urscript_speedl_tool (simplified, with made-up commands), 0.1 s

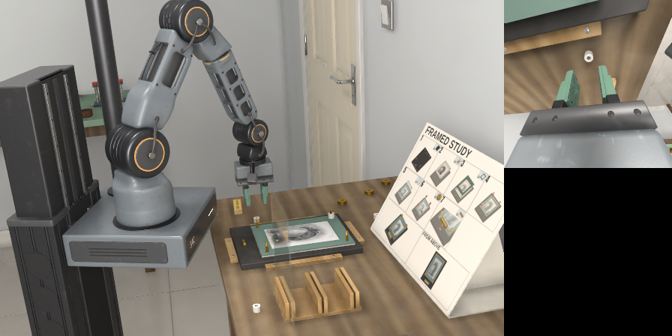R -40 648 1607, 0 100 0, -99 0 -16, 34. Base. Camera 711, -3 33 94, 100 8 0

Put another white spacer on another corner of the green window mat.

speedl(in_tool([0.003, 0.004, 0.031, 0.00, 0.00, 0.00]), a=5)
rq_move(162)
set_base([0.000, 0.000, 0.00])
